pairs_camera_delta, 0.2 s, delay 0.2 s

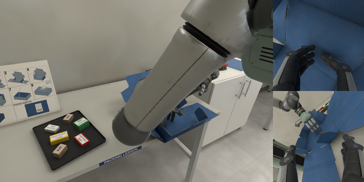R 322 18 982, -73 56 -39, -43 7 90, 126, tips 0 -76 145, 23 74 147, 0 74 147, -23 74 147. L 156 156 875, 21 67 71, -59 67 -45, 15, tips 0 14 142, 23 -18 146, 0 -18 146, -23 -18 146. Base. Camera 577, 2 -88 -48

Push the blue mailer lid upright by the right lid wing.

R: position x=-11 y=-2 z=+7 rotation rx=-12.2 ry=+5.7 rz=-2.3 thumb thumb_x=+0 thumb_y=+0 thumb_z=+0 index index_x=+0 index_y=+0 index_z=+0 middle middle_x=+0 middle_y=+0 middle_z=+0 ring ring_x=+0 ring_y=+0 ring_z=+0 | L: position x=-1 y=+16 z=+4 rotation rx=-0.5 ry=+0.1 rz=+0.0 grip=+36 thumb thumb_x=+0 thumb_y=+36 thumb_z=+7 index index_x=+0 index_y=+0 index_z=+1 middle middle_x=+0 middle_y=+0 middle_z=+1 ring ring_x=+0 ring_y=+0 ring_z=+1 | base forward=+0 left=+0 turn_left=+0.0
